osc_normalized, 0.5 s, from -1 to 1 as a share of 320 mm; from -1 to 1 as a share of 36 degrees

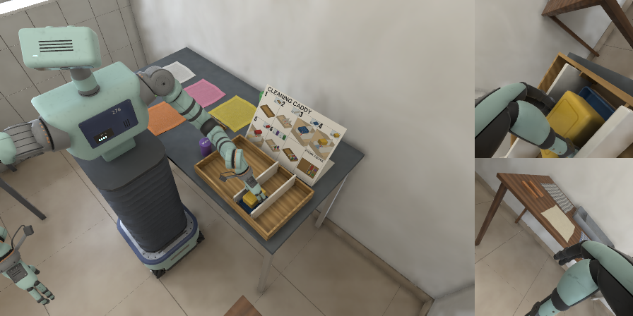R 365 -425 1002, 0 0 -100, 100 0 0, 81, tips 13 -10 103, 18 89 104, 3 90 105. L 534 295 874, 1 20 -98, -100 0 -1, 54, tips 13 0 106, 18 -66 106, 3 -66 106. Base. Camera 908 -165 1858, -45 43 -78, 69 72 0

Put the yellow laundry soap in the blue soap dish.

[0.000, 0.000, 0.000, 0.000, 0.000, 0.000, -1.00, 0.000, 0.000, 0.000, 0.000, 0.000, 0.000, 0.000, 0.000, 0.000, 0.000, -0.001, -0.041, 0.000, 0.000, 0.000, 0.05, -0.001, 0.021, -0.004, 0.000, -0.003, -0.002, 0.000, 0.000, 0.000, 0.000, 0.000, 0.000]
